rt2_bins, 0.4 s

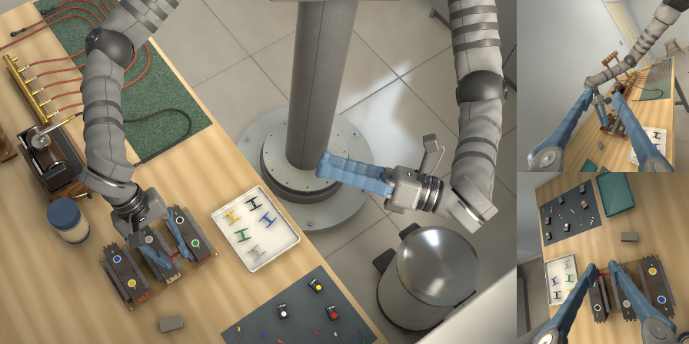R 659 -359 903, 33 39 -86, 48 -85 -21, 24. L 580 -64 1144, -31 -95 2, -67 20 -71, 40. Camera 1076 -195 2090, -46 1 -89, 1 100 0

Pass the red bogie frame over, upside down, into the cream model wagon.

0 132 118 108 106 111 139 235 128 128 128 128 128 128 173
